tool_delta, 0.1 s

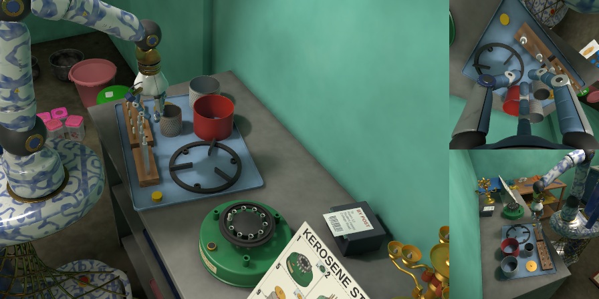R -169 828 1041, 1 100 -2, -50 2 87, 16, tips 0 -16 146, 14 8 146, -14 8 146. Base. Camera 1052, 3 68 74, 100 -4 0

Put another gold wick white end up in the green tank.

R506547498499500482500t500500500i500499500m500500500 B500500500
